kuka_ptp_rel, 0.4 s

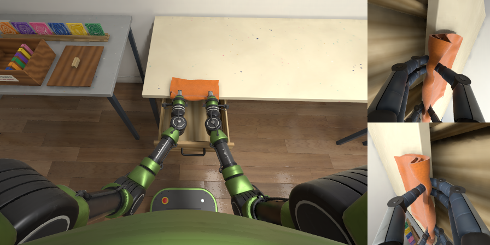R joints -14 -3 88 -102 -16 -76, 637 -138 817, 75 -2 -67, -67 2 -75, 2, tips 0 -13 146, 12 6 147, -12 6 147. L joints -29 3 81 -97 -28 -81, 641 21 818, 74 -2 -67, 67 -2 74, 4, tips 0 14 146, 12 -7 147, -12 -6 147. Torso joints 617. Base. Head 0 63. Camera 96 0 1602, 45 0 -89, 0 -100 0

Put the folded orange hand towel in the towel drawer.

R: PTP_REL {A1 -0.35, A2 -1.30, A3 1.93, A4 17.68, A5 -0.22, A6 -17.27}
R: GRIP(0.0)
L: PTP_REL {A1 -0.50, A2 -1.33, A3 1.94, A4 9.93, A5 -0.27, A6 -8.92}
L: GRIP(0.0)
